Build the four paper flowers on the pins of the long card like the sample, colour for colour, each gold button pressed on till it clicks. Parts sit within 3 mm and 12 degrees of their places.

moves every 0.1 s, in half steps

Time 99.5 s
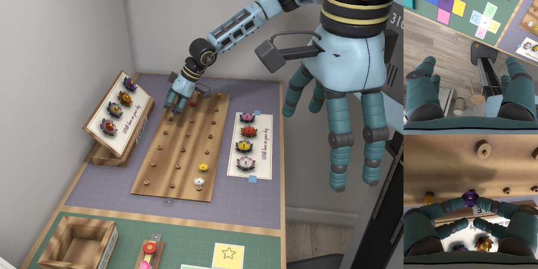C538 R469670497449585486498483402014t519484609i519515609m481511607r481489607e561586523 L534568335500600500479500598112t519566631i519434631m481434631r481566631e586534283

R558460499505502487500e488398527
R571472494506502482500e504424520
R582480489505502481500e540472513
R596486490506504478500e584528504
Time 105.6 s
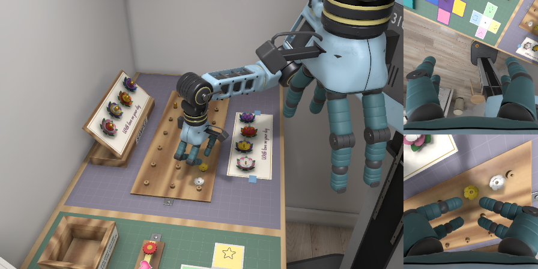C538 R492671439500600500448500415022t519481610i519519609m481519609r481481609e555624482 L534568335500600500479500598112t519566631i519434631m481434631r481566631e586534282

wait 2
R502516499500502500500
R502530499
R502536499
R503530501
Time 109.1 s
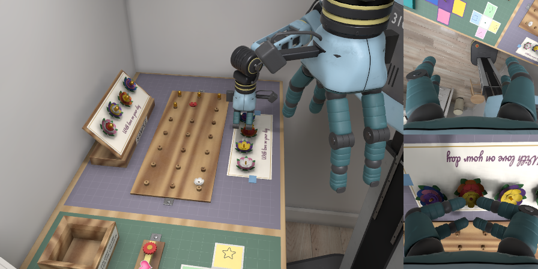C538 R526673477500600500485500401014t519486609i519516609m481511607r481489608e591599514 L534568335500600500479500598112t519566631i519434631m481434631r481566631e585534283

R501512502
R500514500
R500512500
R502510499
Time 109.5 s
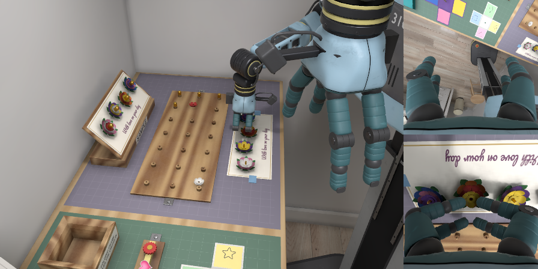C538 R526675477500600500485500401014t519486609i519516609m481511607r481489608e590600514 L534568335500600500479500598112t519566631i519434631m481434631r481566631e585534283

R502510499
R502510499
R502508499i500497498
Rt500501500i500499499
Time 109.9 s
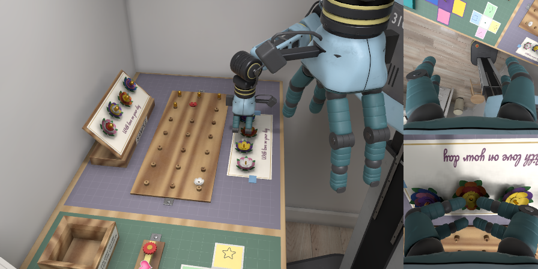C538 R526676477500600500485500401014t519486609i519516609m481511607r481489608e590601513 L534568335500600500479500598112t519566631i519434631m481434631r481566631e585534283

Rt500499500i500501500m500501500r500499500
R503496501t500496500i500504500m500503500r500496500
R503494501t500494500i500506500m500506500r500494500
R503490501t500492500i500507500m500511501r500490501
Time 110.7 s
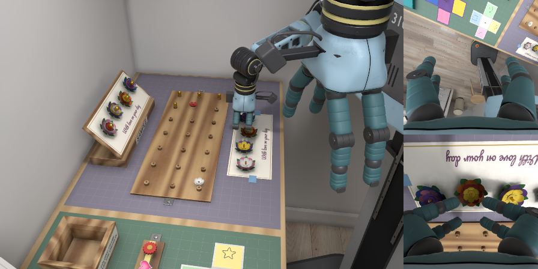C538 R526673477500600500485500401030t519477610i519523610m481522609r481478609e591600514 L534568335500600500479500598112t519566631i519434631m481434631r481566631e585534283

R478478468500512500500t500504500i500496500m500497501r500503501
R459486444500522500500t500502499i500497498m500498499r500502499
R444490419500528500500t500500501i500500501m500500501r500500501
R432494405500532500500t500501500i500499500
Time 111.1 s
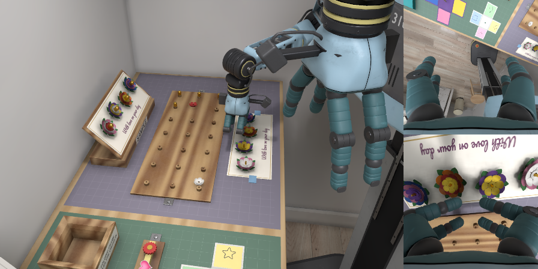C538 R519671468500600500473501404023t519480609i519520609m481520609r481481609e584606511 L534568335500600500479500598112t519566631i519434631m481434631r481566631e585534283

R427494399499534503500m500500501
R426496397499534503500
R426496397498536501500
R426498397498536501500
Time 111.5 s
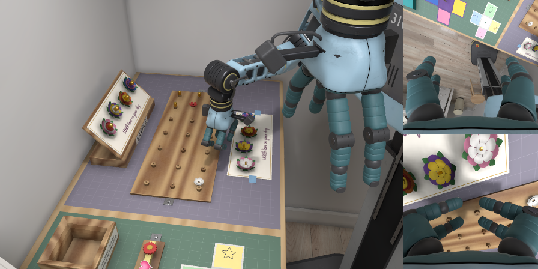C538 R507670451500600500454501411022t519481609i519519609m481520609r481480609e571619497 L534568335500600500479500598112t519566631i519434631m481434631r481566631e586534283

R426498397498534501500
R428500396499534503500
R429504400499534503500
R440510415499530503500
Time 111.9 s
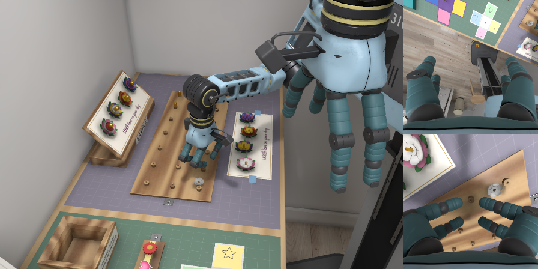C538 R495671435500600500438500422022t519481609i519519609m481520609r481480609e558625481 L534568334500600500479500598112t519566631i519434631m481434631r481566631e586534283

R456514436498524501500
R475512463
hold
hold
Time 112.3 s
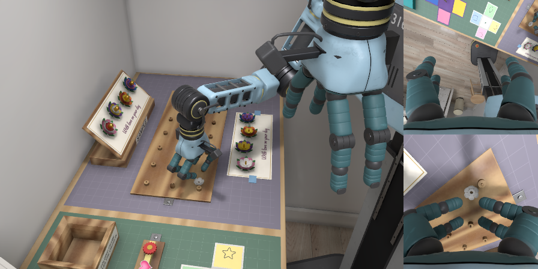C538 R490673428500600500431500427022t519481609i519519609m481520609r481480609e552625472 L534568334500600500479500598112t519566631i519434631m481434631r481566631e586534282

hold
R501500502501500502500
hold
hold
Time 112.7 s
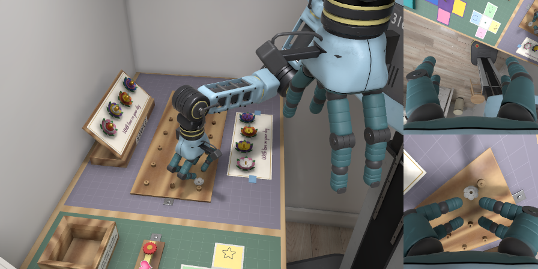C538 R490673428500600500431500427022t519481609i519519609m481520609r481480609e552625472 L534568334500600500479500598112t519566631i519434631m481434631r481566631e586534282

hold
R503516501
R503530501499502498500
R503536501
R500530500
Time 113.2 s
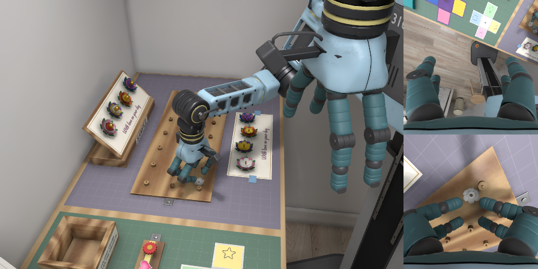C538 R490676428500600500431500428022t519481609i519519609m481520609r481480609e553626472 L534568334500600500479500598112t519566631i519434631m481434631r481566631e586534282

R501520502
R501512502t500505500i500495500m500495500r500505500
R503508501
R503506501t500505500i500495500m500495499r500505499
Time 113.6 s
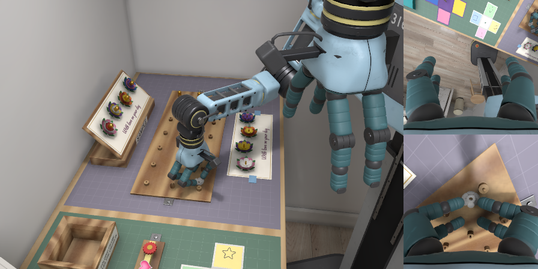C538 R490679428501600500431500428015t519485609i519516609m481517609r481483609e553626471 L534568334500600500479500598112t519566631i519434631m481434631r481566631e586534282

Rt500505500i500495500m500495500r500505500
Rt500500499i500499499m500499499r500501499
R501498502t500502498i500496498m500498498r500502498
R500492500i500495497m500498498r500502498
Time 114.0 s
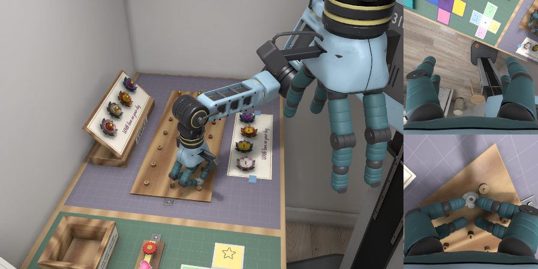C538 R490679428501600500431500428014t519485609i519516609m481513609r481487609e553626471 L534568335500600500479500598112t519566631i519434631m481434631r481566631e586534282

R501472502m500497498r500503498
R504456505501498502500t500503499
R518454516500488500500
R533462532500478500500
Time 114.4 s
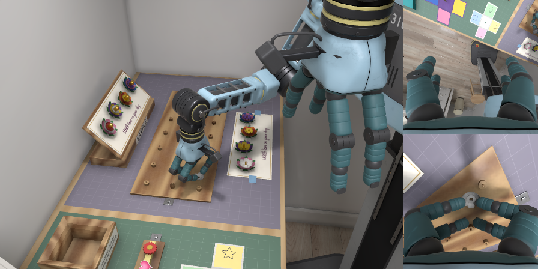C538 R490674429500600500432500427014t519485609i519516609m481511607r481489607e553625473 L534568334500600500479500598112t519566631i519434631m481434631r481566631e586534282

R556474556500466500500
R577484578500458500500
R592490594500454500500
R599496599499452498500
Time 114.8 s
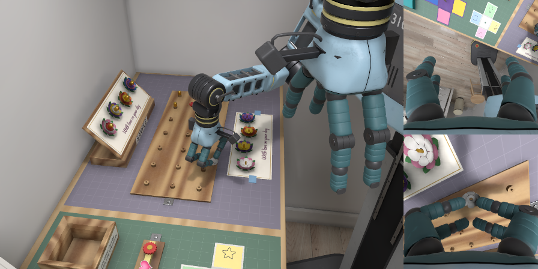C538 R501671439499600500449499414014t519485609i519516609m481510607r481489607e562623486 L534568334500600500479500598112t519566631i519434631m481434631r481566631e586534282

R602500602501450497500
R599506599501450497500
R584510582502454499500
R565512561500462500500
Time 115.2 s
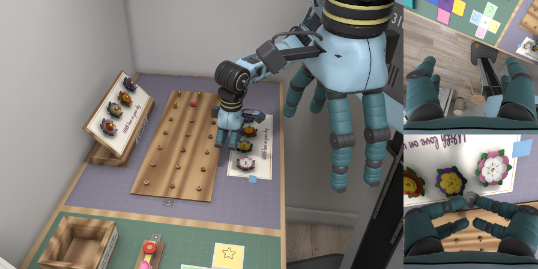C538 R517671455500600500474500403014t519485609i519516609m481510607r481489607e575613505 L534568335500600500479500598112t519566631i519434631m481434631r481566631e586534282

R540510537500474500500
hold
R508502508501496497500
R503500501
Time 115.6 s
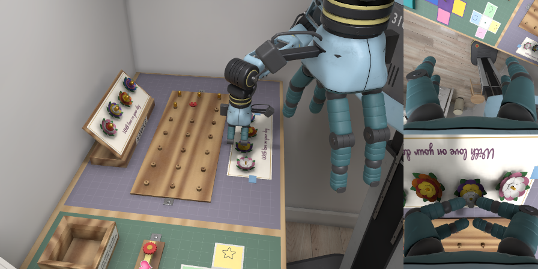C538 R521672460500600500485499401014t519485609i519516609m481510607r481489607e579608510 L534568335500600500479500598112t519566631i519434631m481434631r481566631e585534283

hold
hold
R501506502501500502500
R501512502
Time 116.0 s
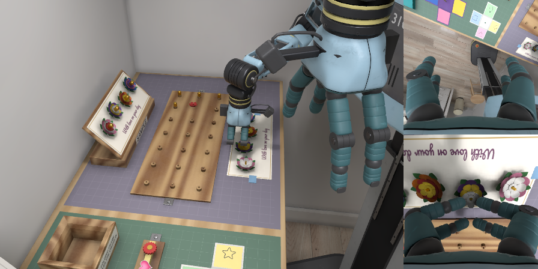C538 R521673460500600500485500401014t519485609i519516609m481510607r481489607e578608510 L534568335500600500479500598112t519566631i519434631m481434631r481566631e586534283

R501516502
R500514500
R500512500
R502510499
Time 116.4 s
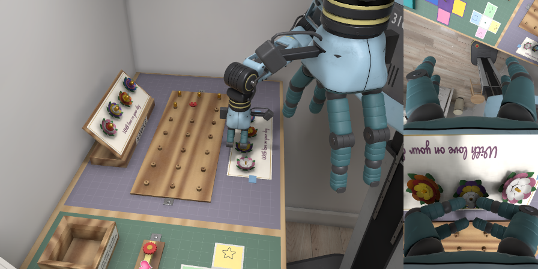C538 R521675460500600500485500401014t519485609i519516609m481510607r481489607e579609509 L534568335500600500479500598112t519566631i519434631m481434631r481566631e586534283

R503510501
R503508501i500496498
Rt500501499i500499499
R502500499t500499500i500501500m500501500r500499500
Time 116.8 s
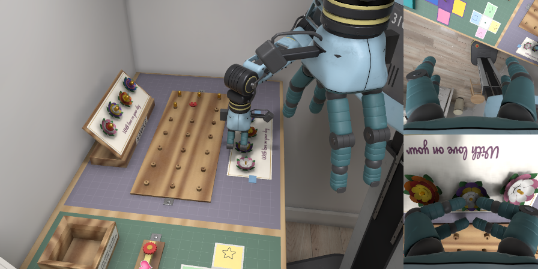C538 R521677460500600500485500401014t519485609i519516609m481510607r481489607e579609509 L534568335500600500479500598112t519566631i519434631m481434631r481566631e586534283

R502496499t500496500i500503500m500503500r500497500
R502494499t500494500i500506500m500506500r500494500
R501490502t500492500i500507500m500511501r500489501
R501488502m500510502r500490502
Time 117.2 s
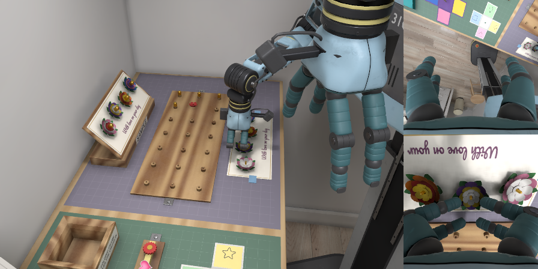C538 R521676460500600500485500401027t519478609i519522609m481518607r481482607e579609509 L534568335500600500479500598112t519566631i519434631m481434631r481566631e586534283

R503480501
R501472502500498500500t500502500i500499500m500501502r500499502
R495468513500486504500t500503499i500496499m500497500r500503500
R482468529500474506500t500504500i500496500m500497501r500503501
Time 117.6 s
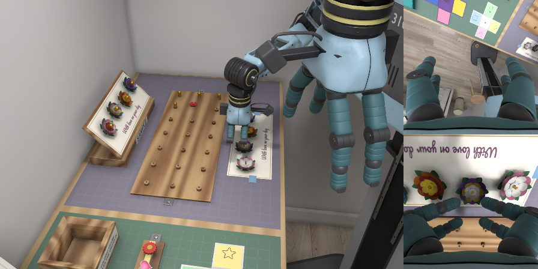C538 R521671461499600500489500401026t519479609i519521609m481520609r481480609e578608510 L534568335500600500479500598112t519566631i519434631m481434631r481566631e586534283

R466470553499462509500t500502499i500497499m500498499r500502499
R453476574500456511500t500500501i500500501m500500501r500500501
R444484589501452513500t500501500i500499500
R440490595499450513500
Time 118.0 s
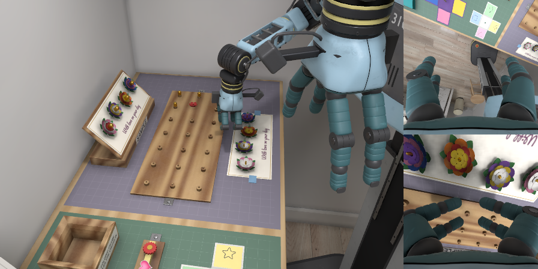C538 R514668471494600499510500400023t519480609i519520609m481519609r481480609e577599517 L534568335500600500479500598112t519566631i519434631m481434631r481566631e586534282

R438496596499450513500t500501500
R438498596497452512500m500499500r500501500
R440498595497452512500
R440498595497452512500
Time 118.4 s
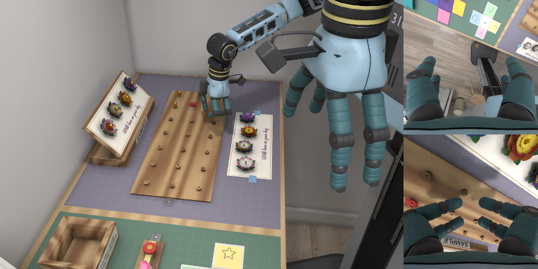C538 R502668488488599494540499408022t519481609i519519609m481519610r481481610e575590522 L534568335500600500479500598112t519566631i519434631m481434631r481566631e586534282

R438498596497450512500
R438500596497450512500
R438504596494452511500
R442512594494452511500
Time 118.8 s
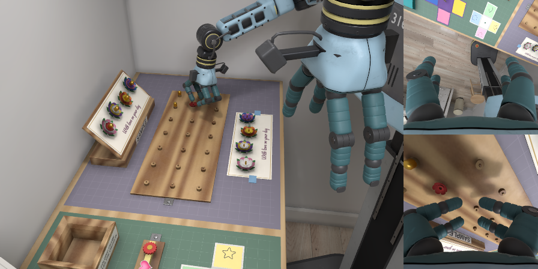C538 R492668503485598486564499423022t519481609i519519609m481519610r481481609e572587524 L534568335500600500479500598112t519566631i519434631m481434631r481566631e586534282

R451518579493454509500
R461522562495456509500
R478518535496470506500
hold
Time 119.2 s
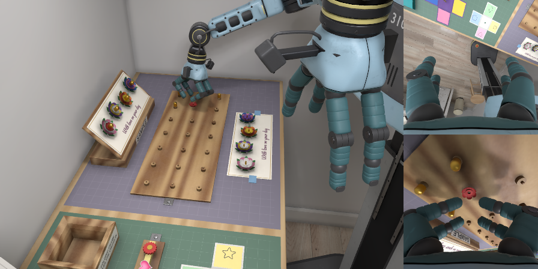C538 R486672513485597479579499439022t519481609i519519609m481519610r481481609e565588522 L533568335500600500479500598112t519566631i519434631m481434631r481566631e586534282

hold
hold
hold
hold
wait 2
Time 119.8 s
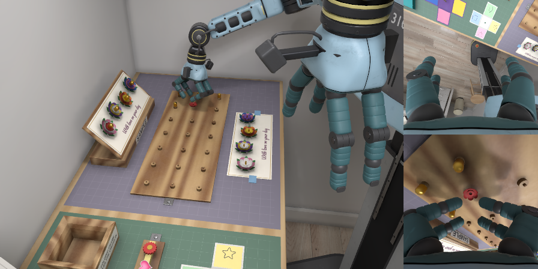C538 R485672513484597479580500440022t519481609i519519609m481519610r481481609e565589522 L534568335500600500479500598112t519566631i519434631m481434631r481566631e586534282

hold
R503496497
hold
hold
R502498499
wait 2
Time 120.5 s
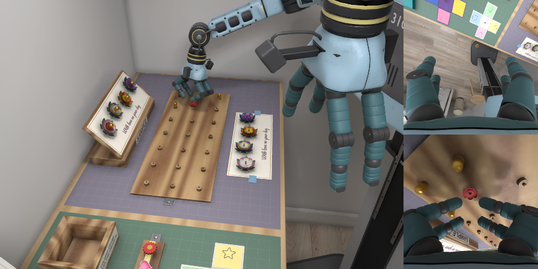C538 R486672513484597479580500440022t519481609i519519609m481519610r481481609e565589522 L534568335500600500479500598112t519566631i519434631m481434631r481566631e586534282

R502502499501490502500
R501506497501482502500
R500508496501474502500
R500510494500474500500
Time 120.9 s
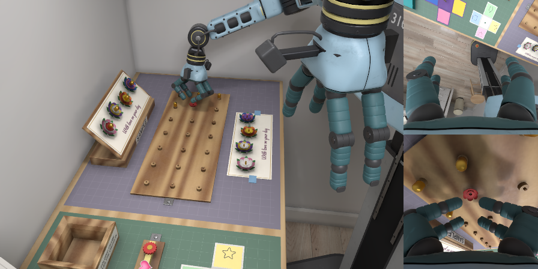C538 R485673513486596478585500448022t519481609i519519609m481519610r481481609e564589522 L534568335500600500479500598112t519566631i519434631m481434631r481566631e586534282

R500512494500480500500
R500518494
R500522494
R500522494
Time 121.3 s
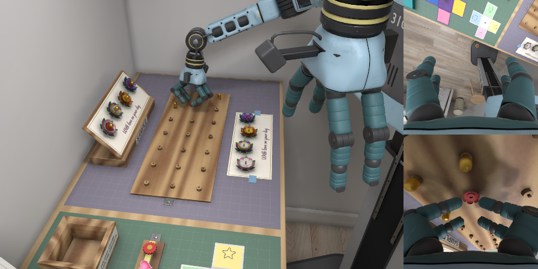C538 R485676512488596477589500454022t519481609i519519609m481519610r481481609e562592520 L534568335500600500479500598112t519566631i519434631m481434631r481566631e586534282

R500516494
R500510496t500505500i500495500m500495500r500505500
R501506497
R501504497t500505500i500495500m500495500r500505500
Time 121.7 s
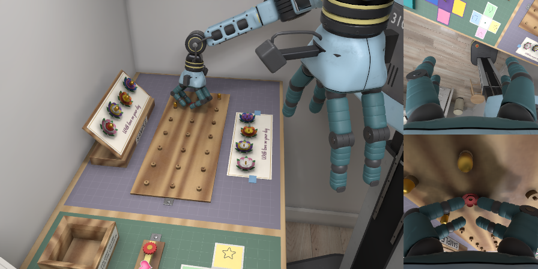C538 R485678511488596477589500453016t519484609i519517609m481516610r481484609e561593519 L534568335500600500479500598112t519566631i519434631m481434631r481566631e586534282

Rt500499500i500501500m500495500r500505500
Rt500502499i500498499m500498498r500502498
R502500499500500500500t500504498i500495498m500496497r500504497
R502490499
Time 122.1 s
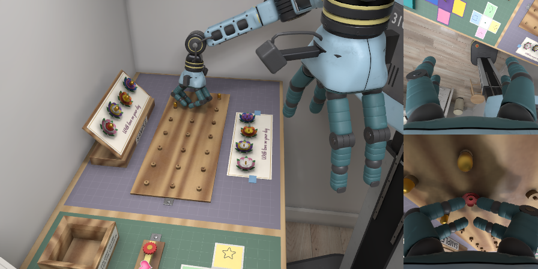C538 R485678511488597477589500453014t519485609i519516609m481511608r481489608e561594519 L534568335500600500479500598112t519566631i519434631m481434631r481566631e586534283

R502474499
R503456497500502500500
R512450486500514500500t500502499i500496498m500501501r500499501
R520456465502526499500e528464521
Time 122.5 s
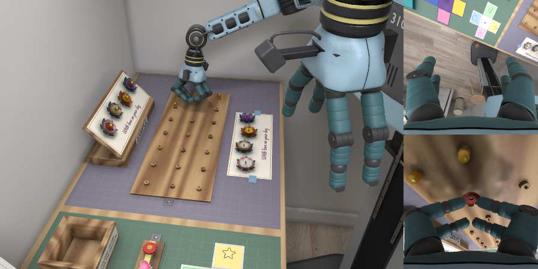C538 R485673511487597478588501452014t519486609i519516610m481510607r481490607e562589521 L534568335500600500479500598112t519566631i519434631m481434631r481566631e586534283

R534466438502538499500e540470518
R546472413502546499500
R552482398501548497500i500496497
R556490392499550498500i500495497
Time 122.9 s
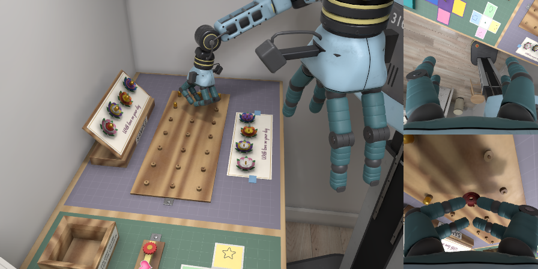C538 R492668497483597484572501430014t519485609i519516609m481511608r481489608e569585524 L534568335500600500479500598112t519566631i519434631m481434631r481566631e586534283

R555496390499550498500
R558496391499550498500i500494496m500499499r500501499
R556498392499550498500t500503498
R556498392499550498500
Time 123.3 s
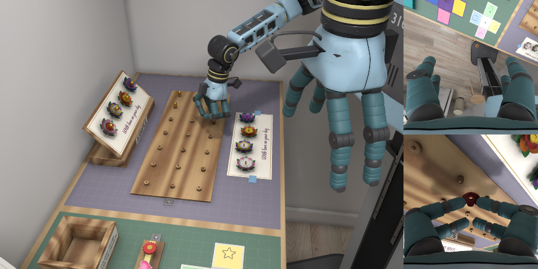C538 R500668481480597489553501415014t519485609i519516609m481510607r481490607e574589523 L534568335500600500479500598112t519566631i519434631m481434631r481566631e586534283

R555498390499550498500
R555498390499550498500
R555498390498550496500
R555498390498550496500
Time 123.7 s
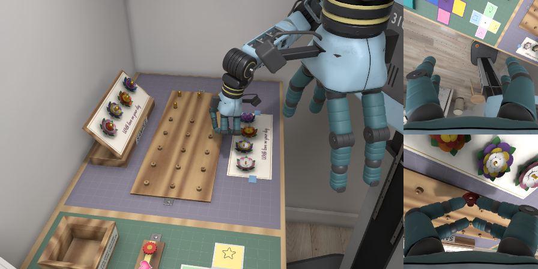C538 R509668464479598495527501404014t519485609i519516609m481510607r481490607e577601516 L534568335500600500479500598112t519566631i519434631m481434631r481566631e585534283

R554504390498550496500
R552508393499550498500e493570431
R545516407499548498500e458540461
R536520431499542498500e432512488
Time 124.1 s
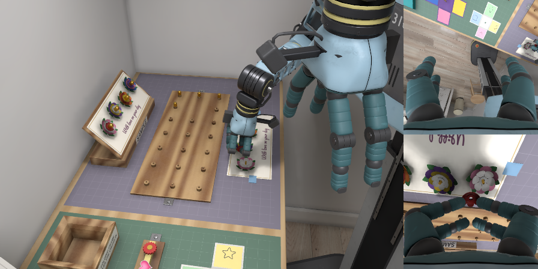C538 R518669445480598502495501400014t519485609i519516609m481510607r481490607e577613505 L534568334500600500479500598112t519566631i519434631m481434631r481566631e586534283

R521518463499530498500e442498501
R512512486e466494506
hold
Rt500502499i500496497m500501501r500499501
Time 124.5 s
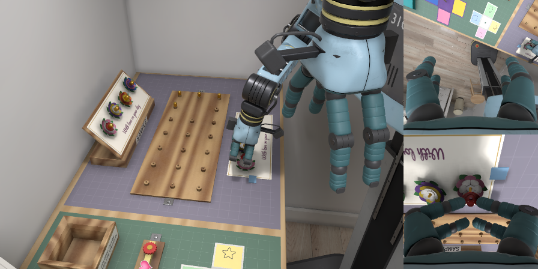C538 R520672442481598503485501401014t519485609i519516609m481510607r481490607e569612505 L534568335500600500479500598112t519566631i519434631m481434631r481566631e586534282

hold
hold
hold
Rm500501500r500499500
R501500502
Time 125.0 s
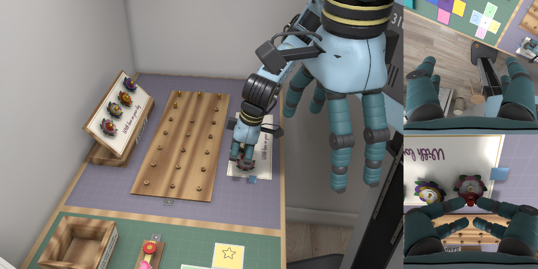C538 R520672442481598503485500401014t519485609i519516609m481511608r481489608e569612506 L534568335500600500479500598112t519566631i519434631m481434631r481566631e586534283

hold
hold
R503508501500494494500
R504514498500490489500
R504516498500490489500
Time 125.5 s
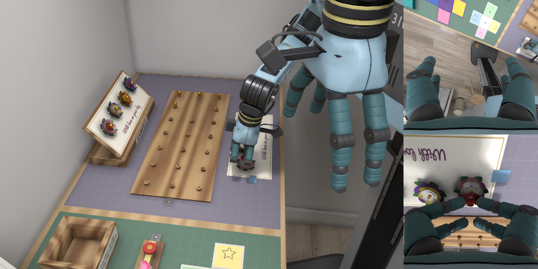C538 R520673442484599503489501401014t519485609i519516609m481511608r481488608e569612505 L534568335500600500479500598112t519566631i519434631m481434631r481566631e586534283

R504512498
R503510501
R503510501
R503510501
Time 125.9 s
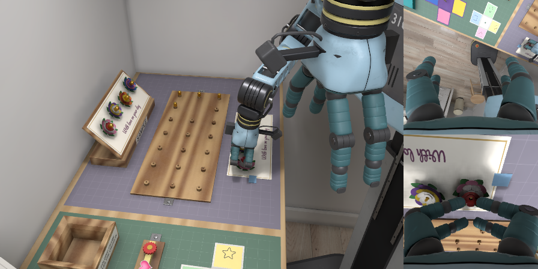C538 R520675442486599502490501400014t519485609i519516609m481511608r481488608e568613505 L534568335500600500479500598112t519566631i519434631m481434631r481566631e586534283

R500510500t500502499i500497498
R500506500t500501500i500499500
R500500500t500499500i500501500m500501500r500499500
R503496501t500496500i500504500m500504500r500496500
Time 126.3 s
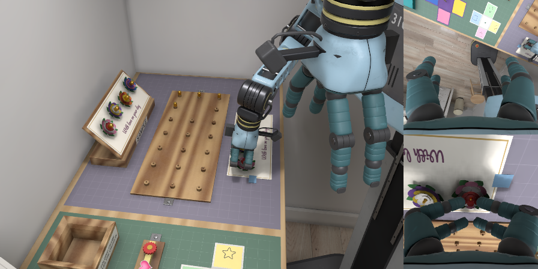C538 R520676441486599502490501400015t519485610i519516609m481512608r481488608e568613505 L534568335500600500479500598112t519566631i519434631m481434631r481566631e586534283

R503492501t500494500i500506500m500506500r500494500
R503490501t500492500i500507500m500510501r500490501
R501488502m500509501r500491501
R501480502
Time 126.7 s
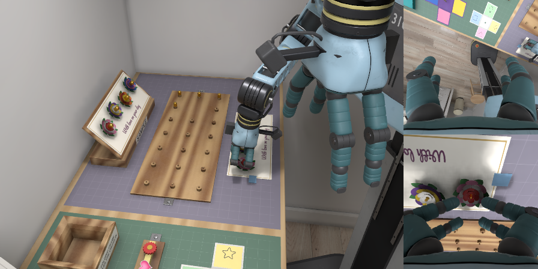C538 R520674442486599502490501400030t519476610i519523609m481521609r481479608e568613505 L534568335500600500479500598112t519566631i519434631m481434631r481566631e586534283

R502474504t500503500i500498500m500500501r500500501
R499472518500498500500t500503498i500496498m500496499r500504499
R495476539t500505499i500496500m500496500r500504500
R488480575501496497500t500502499i500498499m500498499r500502499
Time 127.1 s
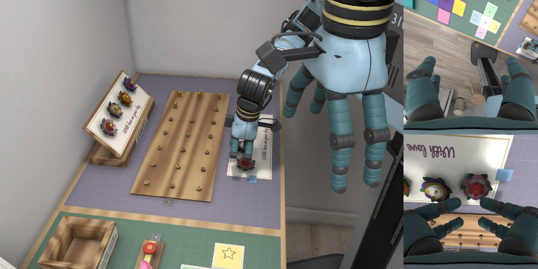C538 R520670445486599502491501400023t519480608i519520608m481519608r481481608e568610508 L534568334500600500479500598112t519566631i519434631m481434631r481566631e586534283

R483486603500496494500t500502501i500498501m500499501r500501501
R478492622500494494500t500501499i500498499m500498499r500502499
R477496629500494494500t500500501i500500501m500500501r500500501
R477498631500492494500i500500501e478360566
